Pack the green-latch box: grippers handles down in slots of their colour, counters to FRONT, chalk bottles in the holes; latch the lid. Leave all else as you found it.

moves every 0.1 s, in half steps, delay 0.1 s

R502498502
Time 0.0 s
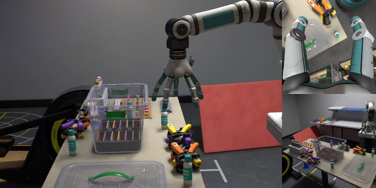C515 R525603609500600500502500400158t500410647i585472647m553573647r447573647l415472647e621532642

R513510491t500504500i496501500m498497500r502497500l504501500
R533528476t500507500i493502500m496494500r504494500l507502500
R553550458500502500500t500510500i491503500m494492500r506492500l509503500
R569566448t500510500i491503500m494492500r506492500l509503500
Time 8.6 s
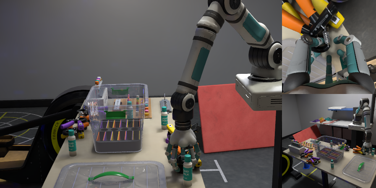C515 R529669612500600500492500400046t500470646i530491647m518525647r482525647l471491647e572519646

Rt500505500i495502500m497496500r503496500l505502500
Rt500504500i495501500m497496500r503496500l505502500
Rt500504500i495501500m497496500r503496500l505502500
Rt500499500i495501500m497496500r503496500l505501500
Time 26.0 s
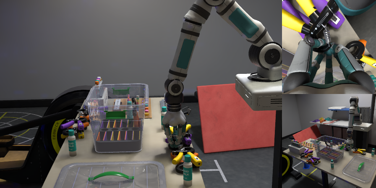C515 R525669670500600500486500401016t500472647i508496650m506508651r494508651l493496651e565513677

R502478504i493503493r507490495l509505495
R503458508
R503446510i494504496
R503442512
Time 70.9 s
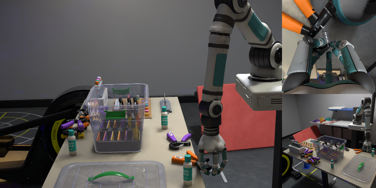C515 R558678620503600496567495426024t500470647i515495647m508512647r491512647l482494647e577518642

Rm497495500r503496500l505501500
Ri495502500m497495500r503495500l505501500
Ri494502499m495493501r504494500l505501500
Ri493503501r505494502l506502500
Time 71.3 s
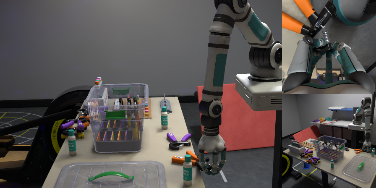C515 R558678620503600496567495426018t500470647i511496648m506509648r493509648l486495647e577518642

Ri492503501r505494500l506502499
Rl507503499
Rl508503501
Rt500504498i492505495m493492495r506493496l506504497
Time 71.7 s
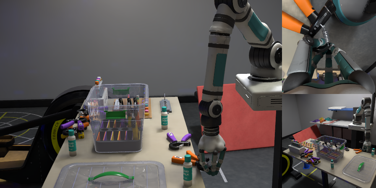C515 R558678620503600496567495426016t500470647i507495651m507508652r495505650l490494650e577518642

Rt500505498i492506495m492491494r506493496l506505494
Rt500506499i492506496m491490495r506493496l507505493
R500486504t500505499
R497466506
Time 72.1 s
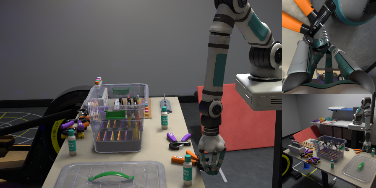C515 R558678620503600496567495426014t500471647i505495650m508507652r496504650l491494648e578517643

R495448507
R495442507
R491438511
R486432516
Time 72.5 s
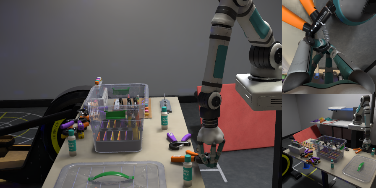C515 R557668621503600496567495426014t500471647i504495650m507507652r496505650l491494648e583509650

R479428522
R473426527
R466428534
R457432539
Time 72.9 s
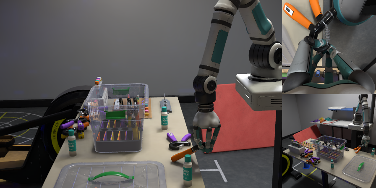C515 R551651627503600496567495426013t500472647i504495650m507507652r496504650l490494648e590501661

R453432543
R453430543
R454422529500510502500
R451412506502528502500
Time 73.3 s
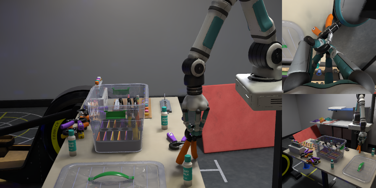C515 R542638634503600496566495425013t500472647i504495650m507507652r496504650l490494648e596496670

R443412485504548502500
R433424472503564504500
R425434467502572504500
R423438467500574504500
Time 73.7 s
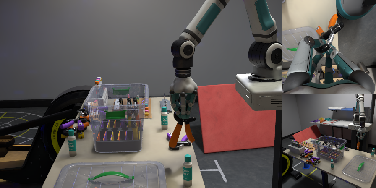C515 R528621630499600497533497406013t500472647i504495650m507507652r496504650l490494648e597495672

R425438469499576506500
R425436467497576506500
R425434467497576506500
R425436467495576505500
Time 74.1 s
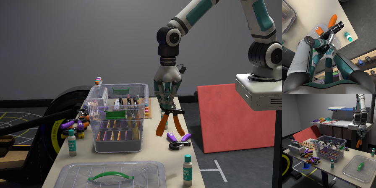C515 R511608623494600497478496402013t500472647i504495650m507507652r496504650l490494648e592497669

R425436467495574505500
R425436469495574505500
R425436467493574507500
R425436467491574507500
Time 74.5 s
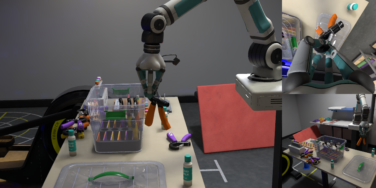C515 R495595615490599499431492428013t500472647i504495650m507507652r496504650l490494648e585502664

R425436469491574507500
R427438469491572507500
R439446473491562507500
R454458480491548505500
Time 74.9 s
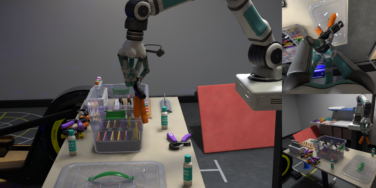C515 R477581607484599499404484479013t500472647i504495650m507507652r496504650l490494648e576510659

R471472488494530503500
R488486497498514502500
hold
R504496502
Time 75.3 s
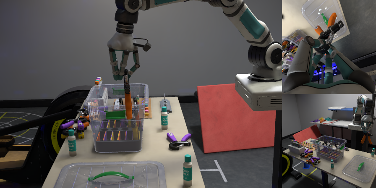C515 R473578605483598500402483494013t500472647i504495650m507507652r496504650l490494648e572513657

hold
hold
hold
B502495500
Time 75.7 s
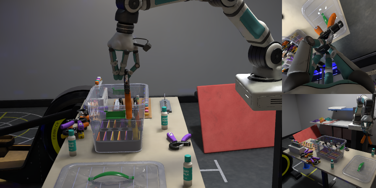C515 R473578605482598500402482493013t500472647i504495650m507507652r496504650l490494648e573513657

B505487500
B509476500
B512466500
B515458501
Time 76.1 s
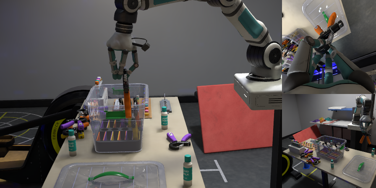C515 R470578614482598500402482493013t500472647i504495650m507507652r496504650l490494648e569513666

B518451501
B521445501
B522440500
B523437500
